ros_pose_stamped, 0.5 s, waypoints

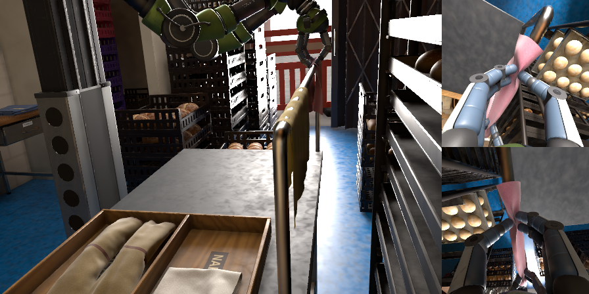R 655 109 369, 1 0 -100, -100 4 -1, 4, tips 0 -12 144, 12 9 146, -12 10 146. L 655 284 368, 0 -1 -100, 94 33 0, 6, tips 0 13 144, 12 -6 146, -12 -13 146. Base. Camera 717 -1063 470, -29 91 -29, 96 28 -8
right_pose: {position: {x: 0.6550, y: 0.1085, z: 0.3693}, orientation: {x: -0.693, y: 0.721, z: -0.004, w: 0.001}}
right_gripper: {position: 0.0042}
right_thumb: {thumb_x: 0.0000, thumb_y: -0.0118, thumb_z: 0.1437}
right_index: {index_x: 0.0115, index_y: 0.0088, index_z: 0.1455}
right_middle: {middle_x: -0.0115, middle_y: 0.0101, middle_z: 0.1460}
left_pose: {position: {x: 0.6546, y: 0.2838, z: 0.3684}, orientation: {x: 0.580, y: 0.815, z: -0.002, w: 0.002}}
left_gripper: {position: 0.0056}
left_thumb: {thumb_x: 0.0000, thumb_y: 0.0129, thumb_z: 0.1442}
left_index: {index_x: 0.0115, index_y: -0.0062, index_z: 0.1457}
left_middle: {middle_x: -0.0115, middle_y: -0.0134, middle_z: 0.1457}
base: {forward: 0.0000, left: 0.0000, turn_left: 0.000}

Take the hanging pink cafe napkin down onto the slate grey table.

right_pose: {position: {x: 0.6564, y: 0.1087, z: 0.3708}, orientation: {x: -0.693, y: 0.721, z: -0.004, w: 0.000}}
right_gripper: {position: 0.0006}
right_thumb: {thumb_x: 0.0000, thumb_y: -0.0112, thumb_z: 0.1430}
right_index: {index_x: 0.0115, index_y: 0.0067, index_z: 0.1444}
right_middle: {middle_x: -0.0115, middle_y: 0.0067, middle_z: 0.1449}
left_pose: {position: {x: 0.6553, y: 0.2848, z: 0.3704}, orientation: {x: 0.579, y: 0.815, z: -0.003, w: 0.001}}
left_gripper: {position: 0.0011}
left_thumb: {thumb_x: 0.0000, thumb_y: 0.0113, thumb_z: 0.1438}
left_index: {index_x: 0.0115, index_y: -0.0048, index_z: 0.1452}
left_middle: {middle_x: -0.0115, middle_y: -0.0108, middle_z: 0.1455}
base: {forward: -0.0001, left: 0.0000, turn_left: 0.000}
